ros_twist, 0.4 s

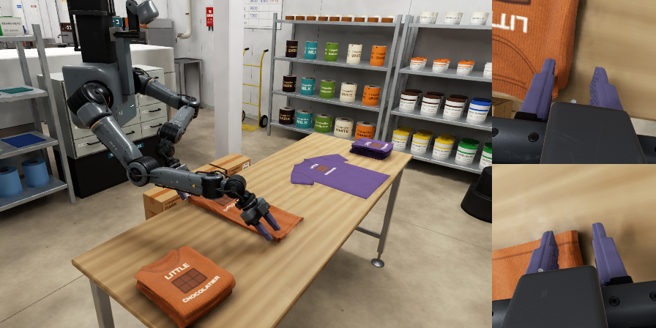R 752 -475 48, 64 -16 -75, -54 -79 -29, 40. L 403 -231 46, 50 -29 -82, -56 -83 -5, 41. Base. Camera 691 -1452 730, -4 92 -40, 100 5 2

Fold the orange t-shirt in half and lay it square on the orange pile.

right_twist: {linear: {x: -0.028, y: 0.020, z: 0.105}, angular: {x: -0.18, y: 0.12, z: 0.00}}
right_gripper: {position: 0.050}
left_twist: {linear: {x: 0.015, y: 0.019, z: 0.105}, angular: {x: -0.04, y: 0.04, z: 0.00}}
left_gripper: {position: 0.050}
cmd_vel: {linear: {x: 0.000, y: 0.000}, angular: {z: 0.000}}
